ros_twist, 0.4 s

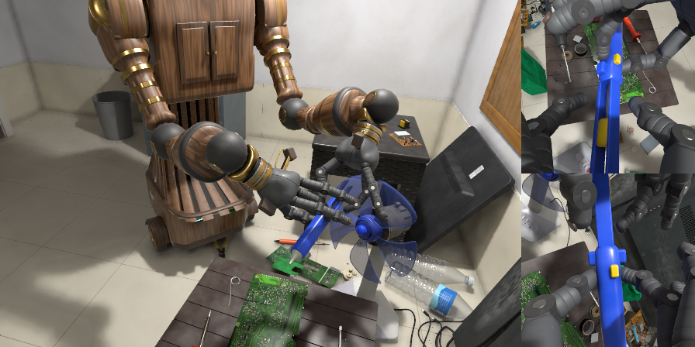R 707 -16 255, 41 67 -62, 71 19 68, 18, tips 0 -18 144, 23 78 145, 0 18 146, -23 77 145. L 687 45 266, 25 -65 -72, -90 -43 8, 44, tips 0 32 145, 23 -101 131, 0 -30 147, -23 -101 131. Camera 1121 -414 685, -73 45 -51, 51 86 3

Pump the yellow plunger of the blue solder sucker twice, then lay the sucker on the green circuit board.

right_twist: {linear: {x: -0.002, y: 0.000, z: -0.003}, angular: {x: 0.11, y: -0.27, z: -0.04}}
right_gripper: {position: 0.003}
right_thumb: {thumb_x: 0.000, thumb_y: 0.000, thumb_z: 0.000}
right_index: {index_x: 0.000, index_y: 0.000, index_z: 0.000}
right_middle: {middle_x: 0.000, middle_y: 0.000, middle_z: 0.000}
right_ring: {ring_x: 0.000, ring_y: 0.000, ring_z: 0.000}
left_twist: {linear: {x: 0.027, y: -0.053, z: -0.007}, angular: {x: -0.25, y: 0.63, z: 0.09}}
left_gripper: {position: 0.044}
left_thumb: {thumb_x: 0.000, thumb_y: 0.000, thumb_z: 0.000}
left_index: {index_x: 0.000, index_y: 0.000, index_z: 0.000}
left_middle: {middle_x: 0.000, middle_y: 0.000, middle_z: 0.000}
left_ring: {ring_x: 0.000, ring_y: 0.000, ring_z: 0.000}
